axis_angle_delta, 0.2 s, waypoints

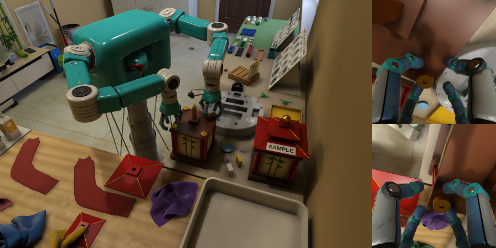R 426 -152 192, 1 0 -100, 98 -19 1, 46, tips 0 -28 123, 25 0 122, 0 32 124, -28 0 123. L 510 12 193, 1 0 -100, -100 -7 -1, 47, tips 0 28 123, 29 0 123, 0 -32 124, -29 0 123. Base. Camera 967 -697 872, -49 57 -66, 78 63 -2

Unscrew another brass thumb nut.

right position: 0.0 0.0 0.0; rotation: 0.01 0.01 -1.00 30.0; gripper: 4.1; thumb: 0.0 0.0 0.0; index: 0.3 0.0 0.1; middle: 0.0 -0.6 0.0; ring: 0.0 0.0 0.0
left position: -0.2 0.0 0.1; rotation: 0.01 0.01 -1.00 29.6; gripper: 4.3; thumb: 0.0 0.1 0.0; index: 0.1 0.0 0.0; middle: 0.0 0.5 -0.1; ring: 0.0 0.0 0.0
base: 0.0 0.0 0.0
